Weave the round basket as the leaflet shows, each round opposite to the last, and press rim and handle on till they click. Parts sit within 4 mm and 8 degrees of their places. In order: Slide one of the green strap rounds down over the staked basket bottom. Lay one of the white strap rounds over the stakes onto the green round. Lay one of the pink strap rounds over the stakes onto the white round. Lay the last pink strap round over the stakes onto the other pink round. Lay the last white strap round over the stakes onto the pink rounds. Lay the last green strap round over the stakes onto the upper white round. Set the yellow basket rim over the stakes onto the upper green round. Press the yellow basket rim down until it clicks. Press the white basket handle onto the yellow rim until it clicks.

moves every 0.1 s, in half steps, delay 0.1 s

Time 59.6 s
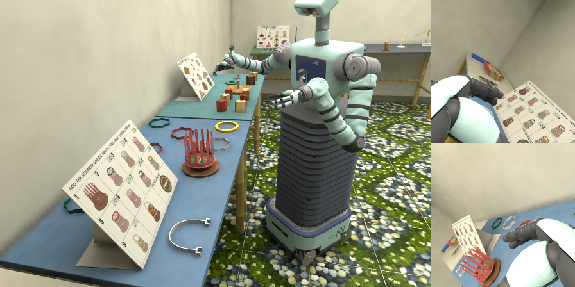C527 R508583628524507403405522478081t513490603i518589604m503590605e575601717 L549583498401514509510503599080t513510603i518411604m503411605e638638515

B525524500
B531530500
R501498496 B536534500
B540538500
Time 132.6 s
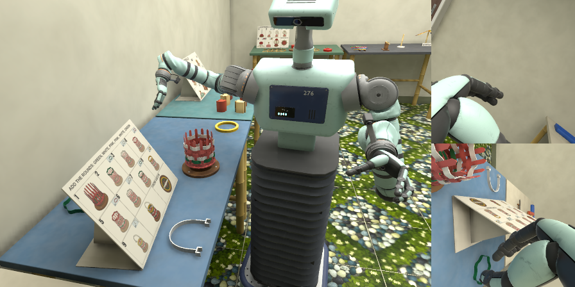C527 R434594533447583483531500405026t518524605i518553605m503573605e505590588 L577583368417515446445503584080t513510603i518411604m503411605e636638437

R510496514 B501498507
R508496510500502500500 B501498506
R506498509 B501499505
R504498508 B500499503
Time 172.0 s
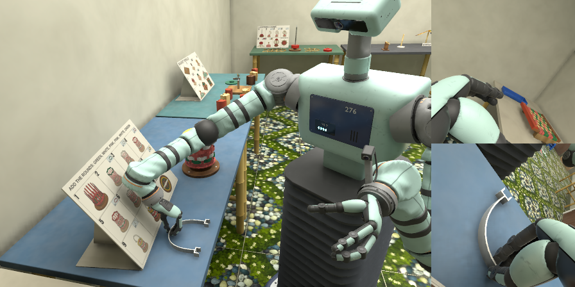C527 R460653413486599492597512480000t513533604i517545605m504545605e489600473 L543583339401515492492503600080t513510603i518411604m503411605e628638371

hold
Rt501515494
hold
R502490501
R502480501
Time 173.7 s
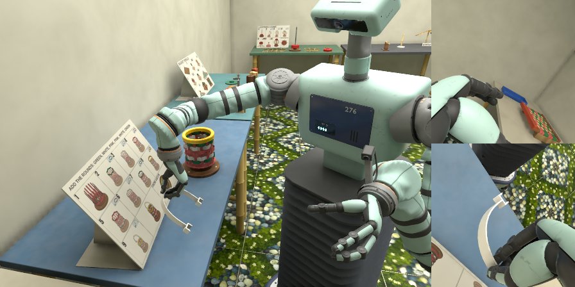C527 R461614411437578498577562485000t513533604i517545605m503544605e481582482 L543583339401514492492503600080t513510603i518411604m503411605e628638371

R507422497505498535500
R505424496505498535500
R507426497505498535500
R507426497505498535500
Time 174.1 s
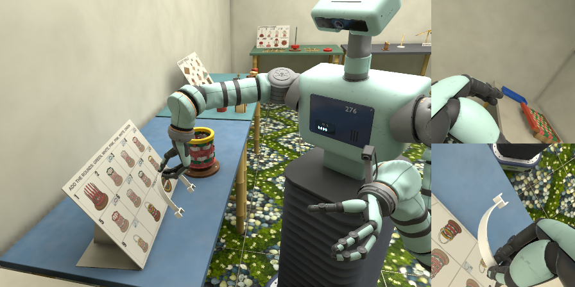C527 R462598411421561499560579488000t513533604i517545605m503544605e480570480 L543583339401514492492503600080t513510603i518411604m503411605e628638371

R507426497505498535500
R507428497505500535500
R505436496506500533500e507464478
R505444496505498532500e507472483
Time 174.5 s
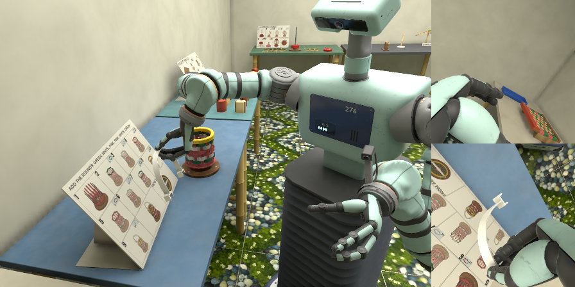C527 R463580410406534500534594493000t513533604i517545605m503544605e481558477 L543583339401514492492503600080t513510603i518411604m503411605e628638371

R505458496504498527500e507468490
R506472499503498521500e506472494
R504484501503500514500e503488495
R503492499501500506500e502498494
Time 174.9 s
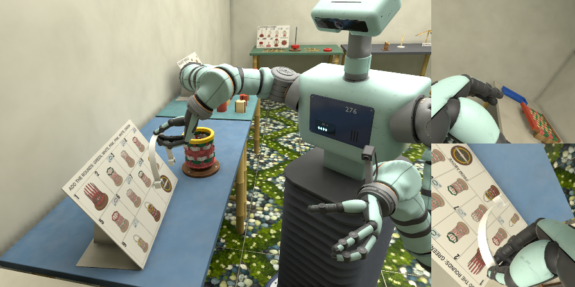C527 R463570409401513499513599496000t513533604i517545605m503544605e483551475 L543583338401514492492503600080t513510603i518411604m503411605e628638371

Re501502496
hold
hold
B498499499
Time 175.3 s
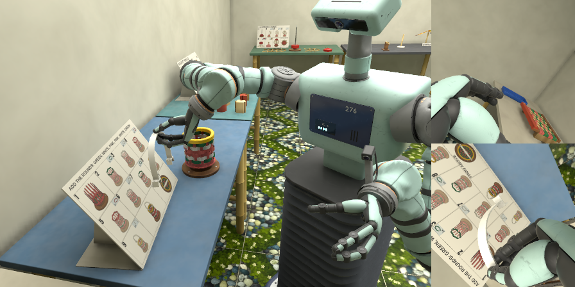C527 R463569408401511500511599497000t513533604i517545605m503544605e483550474 L543583339401515492492503600080t513510603i518411604m503411605e628638371

B492494497
B483487495
B475480492
B468474490
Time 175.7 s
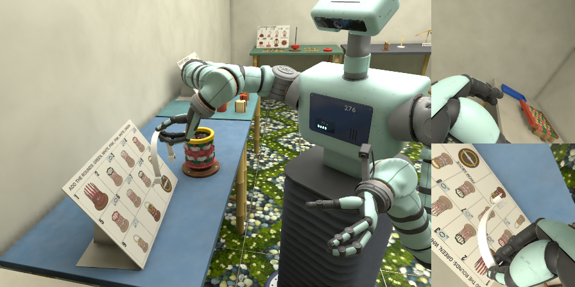C527 R464570412401511500511599497000t513533604i517545605m503544605e484550480 L543584342401515493493502600080t513510603i518411604m503411605e628638375

B461469488
R501498506 B455466486
B452463484
B450461484
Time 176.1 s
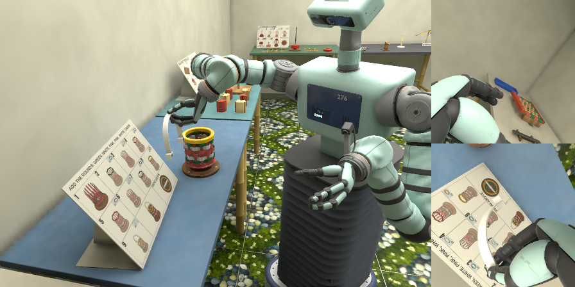C527 R467569445401511505511599496000t513533604i517545605m503544605e490550506 L544583371401515497498503600080t513510603i518411604m503411605e630638396

B449461484
B450462484
B453464485
B457467486
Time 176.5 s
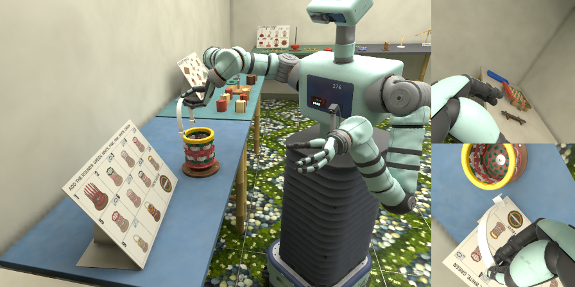C527 R473569476401511509511599495000t513533604i517545605m503544605e498550539 L545583399401514502502503600080t513510603i518411604m503411605e633638422

B463471488
B470476490
Rm500495498 B477482492
B485489495
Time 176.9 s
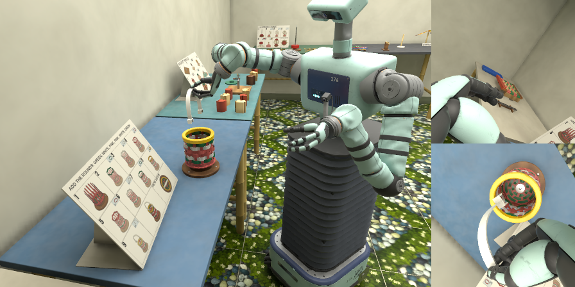C527 R478569502401511513511599495000t513533604i517545605m503544605e506550564 L548583422401514505506503600080t513510603i518411604m503411605e636638442

hold
hold
hold
hold
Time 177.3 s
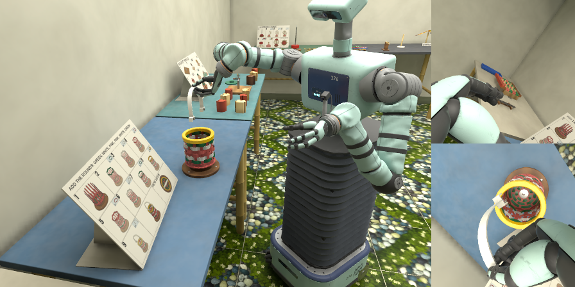C527 R479569507402511514510599495000t513533604i517545605m503545605e508550569 L548583427401515506507503600080t513510603i518411604m503411605e637638446

hold
hold
hold
hold
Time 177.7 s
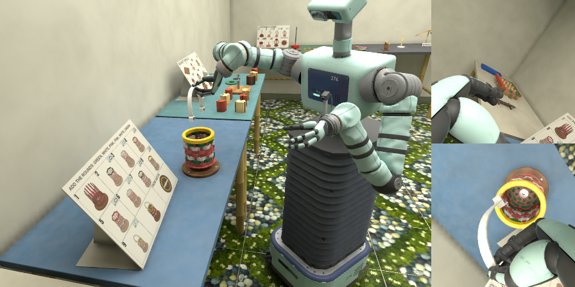C527 R479569507402511514510599495000t513533604i517545605m503545605e508550569 L549583427401514506507503600080t513510603i518411604m503411605e637638446

hold
R503510502503498502500
R505524503506496506500
R507538504507496507500
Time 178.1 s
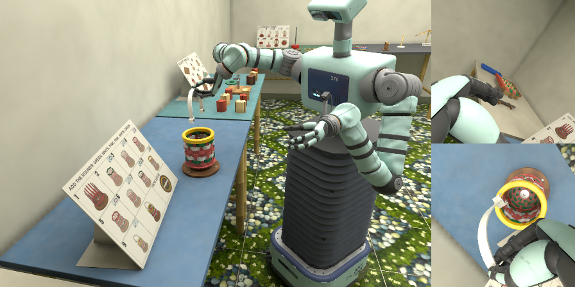C527 R479571507401509513509600497000t513533604i517545605m503545605e508551569 L548583426401515506507503600080t513510603i518411604m503411605e637638446

R507548504510494507500
R505540503508494506500
R506528502507496504500
R504512501
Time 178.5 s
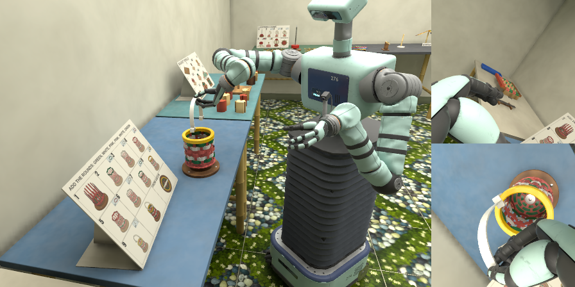C527 R480581507400504509504600503000t513533604i517545605m503545605e507556570 L548583426401515506507503600080t513510603i518411604m503411605e637638446

hold
Rt500514494m501494497
hold
hold
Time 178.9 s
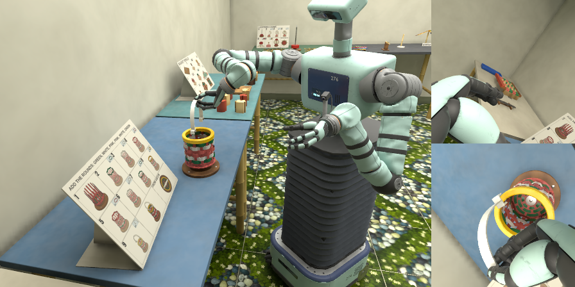C527 R480582507400503509504600504000t513533604i517545605m503545605e507557569 L548583426401515506507503600080t513510603i518411604m503411605e637638446

hold
R502510504497498501500
R501522506497496498500
R499524504
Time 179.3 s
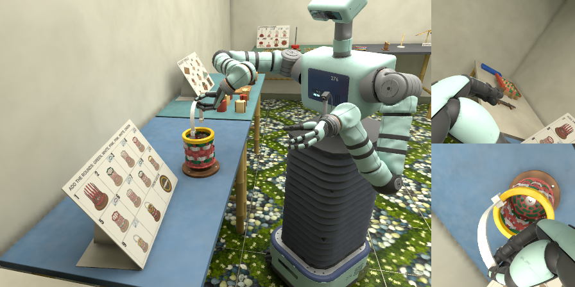C527 R480584507400503508504600503000t513533604i517545605m503545605e507558570 L548583426401515506507503600080t513510603i518411604m503411605e637638446

R501522503
R502518501
R503514499e499522497
R504512501
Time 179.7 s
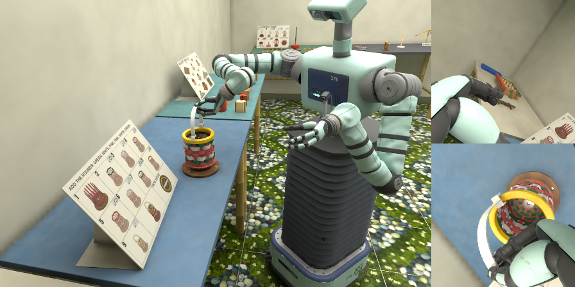C527 R480589507400504507505600503000t513533604i517545605m503545605e506563571 L548583426401515506507503600080t513510603i518411604m503411605e637638446

R503512502
R502510501
R502506501
hold
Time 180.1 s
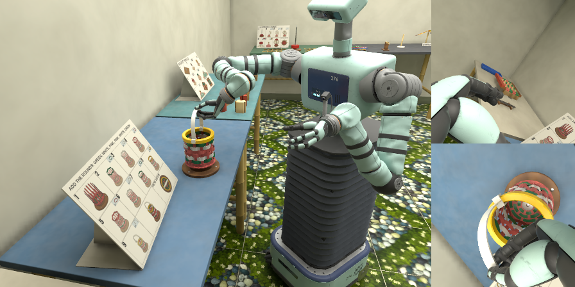C527 R480592507400504507504600503000t513533604i517544605m503544605e506566571 L548583426401515506507503600080t513510603i518411604m503411605e637638446

hold
R502500501
hold
R502500501t502520492i499487494m501494497
R502504501t504533482i498479488m501490494
R502508501t507540472i498473482m501486492
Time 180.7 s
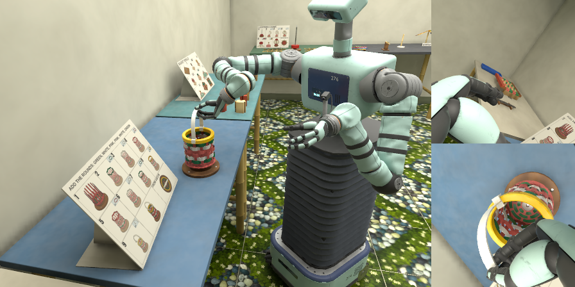C527 R480592507400504507504600503000t513532604i518543605m504543605e506566571 L548583426401514506507503600080t513510603i518411604m503411605e637638446

R502512501t507541471
R502518501t506542470i497475483m500489493
R502520501i498477484
Rt507543470i498477484m501489493
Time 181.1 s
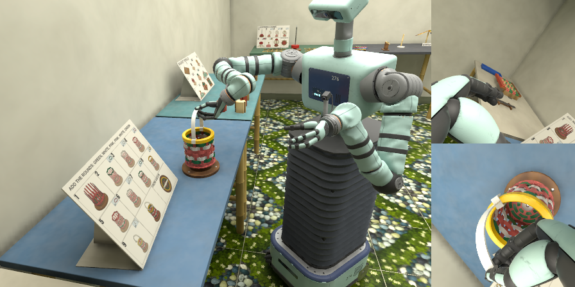C527 R480593508400503507503600503000t513529605i517539603m504539603e506567571 L549583426401514506507503600080t513510603i518411604m503411605e637638446

Rm500490493
R499508502
R499500502
R502494501
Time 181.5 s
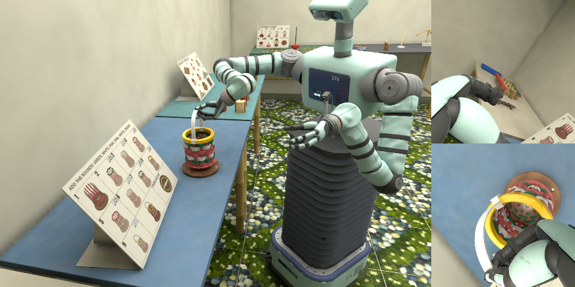C527 R480593507400503507503600503000t514528605i517538603m504538603e506567571 L549583426401514506507503600080t513510603i518411604m503411605e637638446

R501490503
R501488503t506543471i498476483m500489492
hold
Rt505540473i498473481m500486491
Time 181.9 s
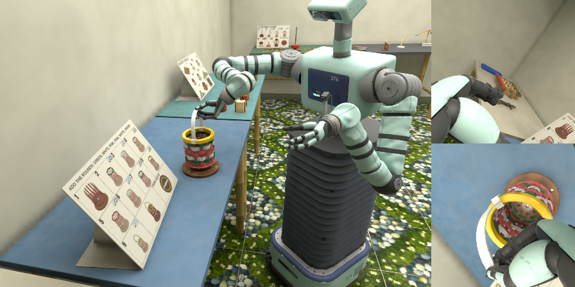C527 R480592507400505507505600503000t514532604i517542604m504542604e506566571 L548583426401515506507503600080t513510603i518411604m503411605e637638446

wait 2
R502496501t502522490i499485492m500492496
R502498501499500502500t501500500i501500500m500499500
Rt500499500i500501500m500501500
Rt500499500i500502500m500502500
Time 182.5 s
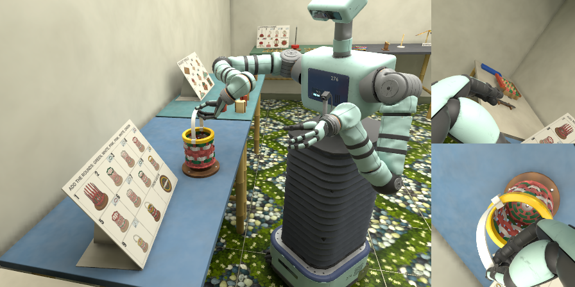C527 R480592507400504507504600503000t514531604i517542605m504542604e506566571 L548583426401514506507503600080t513510603i518411604m503411605e637638446

R503496502t500499499i500502499m500502499
R509496501t500498500i500502500m500503500
R524496500t500492500i500510500m500510500
R541496496t499488500i500516500m500515501
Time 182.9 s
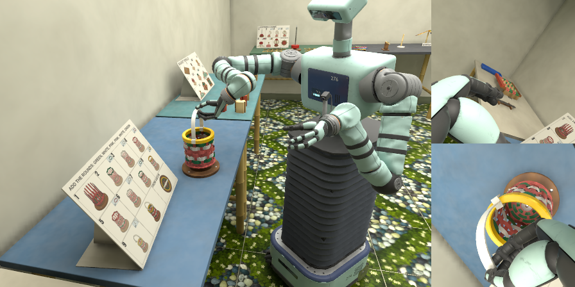C527 R481592507400504507504600503005t514529604i518546605m504546604e506565571 L548583426401515506507503600080t513510603i518411604m503411605e637638446

R548494496t499484500i500519500m500519501
R547492498t499483500i500519501m500519501e505456479
R545488501
R543478505
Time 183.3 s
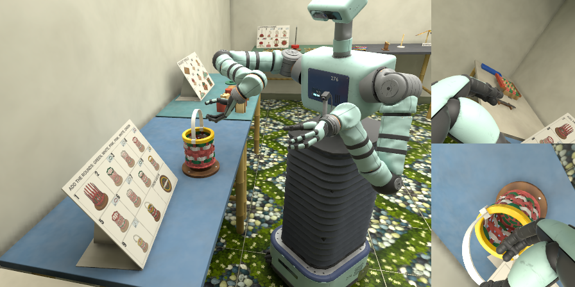C527 R491591507400503507503600503044t513511604i518568605m504567605e507558567 L548583426401514506507503600080t513510603i518411604m503411605e637638446

R540454520e514426500
R539430536
R536424543m499501500
R534434542
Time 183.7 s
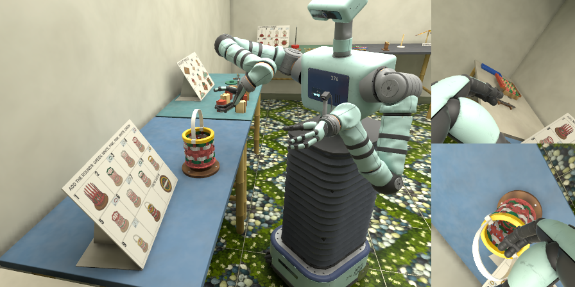C527 R500580512400503506504600503052t513506604i518571606m504571605e510542567 L548583426401514506507503600080t513510603i518411604m503411605e637638446

R529452536
R523470527
R513484516
R506492506
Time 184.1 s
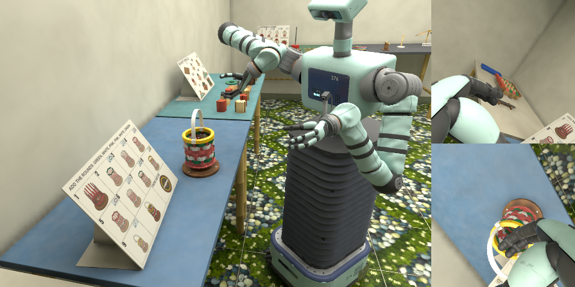C527 R506572519400504506504600502053t513506604i518571606m503572605e514531574 L548583426401514506507503600080t513510603i518411604m503411605e637638446

hold
hold
hold
hold
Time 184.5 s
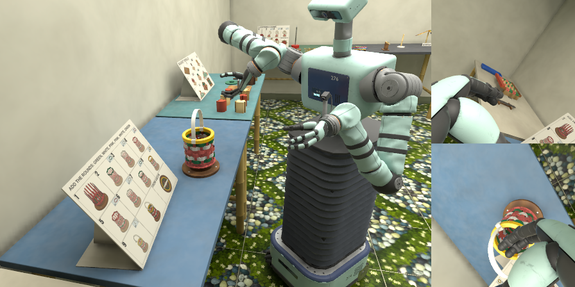C527 R506571519400504507504600503053t513506604i518571606m503572605e515530574 L548583426401515506507503600080t513510603i518411604m503411605e637638446

hold
hold
hold
hold
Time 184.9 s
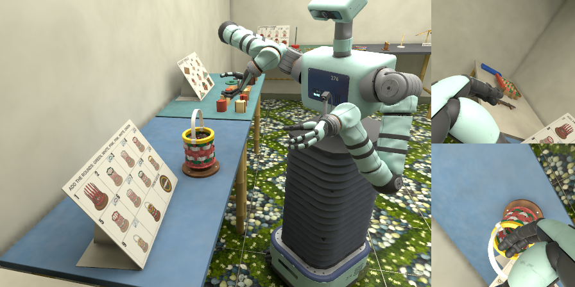C527 R506571519400504507504600503053t513506604i518571606m503572605e515530574 L548583426401515506507503600080t513510603i518411604m503411605e637638446

done
